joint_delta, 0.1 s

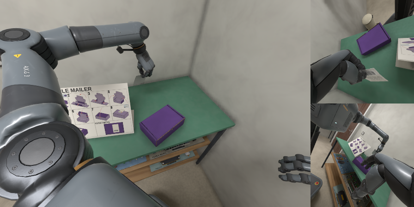R joints -11 71 24 124 133 -84 -59, 378 -263 247, -2 34 -94, 0 94 34, 85, tips 17 -4 124, 28 98 125, 6 97 125, -17 97 121. L joints 89 91 -85 96 115 -73 -74, 575 407 270, 20 40 -89, -2 91 41, 0, tips 16 -40 122, 24 -50 124, 6 -49 122, -14 -42 56. Torso joints 711. Base. Head 32 45. Camera 120 43 618, 60 37 -71, 53 -85 0

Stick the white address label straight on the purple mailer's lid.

R500500501501500500501499t500501500i500499500m500500500r500500500 L526517465600471565622500t503489496i499510495m500504498r500500500 B500500500
